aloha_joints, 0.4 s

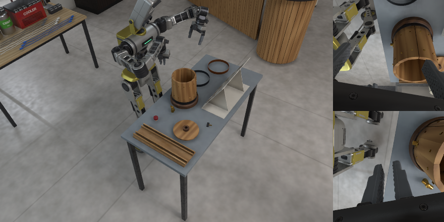R joints 99 21 -81 128 -73 84 -5, 239 -2 299, -10 15 -98, 92 40 -3, 15. L joints 93 71 -64 112 -58 106 124, 336 263 382, -11 -33 -94, 95 -31 0, 110. Torso joints 476. Base. Camera 1308 -1209 1499, -46 51 -73, 79 62 -6
[1.629, 1.236, -1.111, 1.962, -1.015, 1.857, 2.163, 1.00, 1.730, 0.369, -1.415, 2.235, -1.274, 1.474, -0.094, 0.14, 0.476, 0.000, 0.000, 0.000]

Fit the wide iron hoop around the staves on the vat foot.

[1.627, 1.229, -1.114, 1.954, -1.020, 1.857, 2.160, 1.00, 1.727, 0.372, -1.417, 2.229, -1.275, 1.475, -0.103, 0.14, 0.476, -0.086, -0.001, 0.015]
